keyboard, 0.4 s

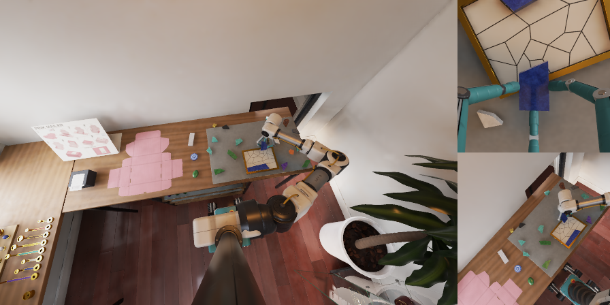R 266 1038 520, 3 100 -1, -73 3 68, 46, tips 0 -30 199, 26 16 199, -25 14 199. Base. Camera 1969, 0 92 40, 100 0 0

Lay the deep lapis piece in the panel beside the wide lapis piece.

> d36 f9 s84 i1 e39 l2 x15
